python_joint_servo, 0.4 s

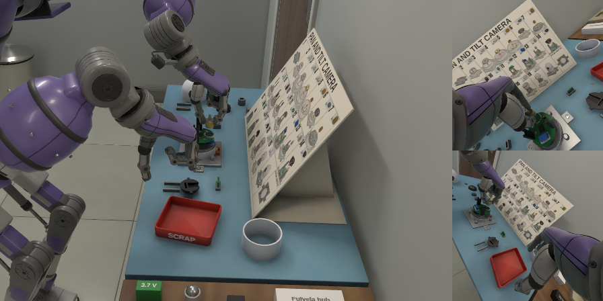R joints 73 50 -20 108 68 -87 -2, 536 -246 152, 0 0 -100, 82 57 -1, 46, tips 15 5 124, 15 88 125, 7 44 74, -10 40 66. L joints 132 27 -110 109 55 -72 95, 553 34 100, 1 -1 -100, -100 -6 -1, 7, tips 15 -31 124, 15 -61 125, 6 -45 63, -10 -43 56. Torso joints 351. Base. Camera 721 -887 633, -11 83 -55, 98 17 6
right.servo_j([1.280, 0.871, -0.342, 1.885, 1.192, -1.527, -0.037])
right.gripper.move(0.046)
right.move_thumb(0.015, 0.005, 0.124)
right.move_index(0.015, 0.088, 0.125)
right.move_middle(0.007, 0.044, 0.074)
right.move_ring(-0.010, 0.040, 0.066)
left.servo_j([2.303, 0.471, -1.911, 1.897, 0.955, -1.260, 1.663])
left.gripper.move(0.007)
left.move_thumb(0.015, -0.031, 0.124)
left.move_index(0.015, -0.061, 0.125)
left.move_middle(0.006, -0.045, 0.063)
left.move_ring(-0.010, -0.043, 0.056)
torso.move(0.351)
base.move(0.000, 0.000, 0.000)

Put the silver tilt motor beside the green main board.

right.move_index(0.015, 0.089, 0.125)
left.servo_j([2.277, 0.466, -1.921, 1.892, 0.922, -1.256, 1.681])
left.gripper.move(0.000)
left.move_thumb(0.016, -0.044, 0.120)
left.move_index(0.017, -0.048, 0.121)
